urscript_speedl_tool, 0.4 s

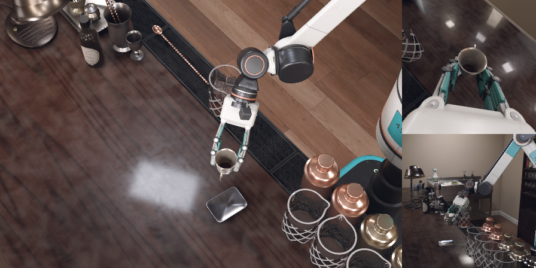R 44 1346 706, -25 68 -69, -96 -6 28, 47. Camera 2531, -1 87 50, 100 2 0

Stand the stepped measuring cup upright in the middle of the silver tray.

speedl(in_tool([-0.028, -0.038, 0.159, 0.15, 0.09, -0.01]), a=5)
rq_move(176)
